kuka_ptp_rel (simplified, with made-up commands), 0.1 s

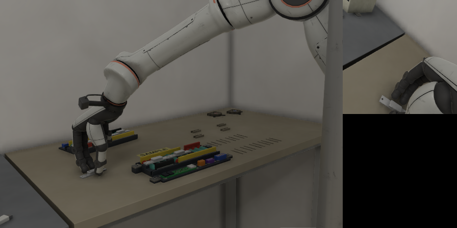R joints -67 24 93 -27 32 21, 348 636 821, 0 1 -100, 62 79 0, 23, tips 22 44 176, 34 88 178, 8 89 178, -14 57 94, -31 56 84. Torso joints 334. Base. Camera -518 355 1149, 98 7 -21, 6 -100 -3

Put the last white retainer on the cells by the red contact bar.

GRIP(21.1)
SET_thumb({thumb_x 0.0, thumb_y 2.3, thumb_z 0.0})
SET_index({index_x 0.0, index_y -3.8, index_z 0.0})
SET_middle({middle_x 0.0, middle_y -2.5, middle_z -0.5})
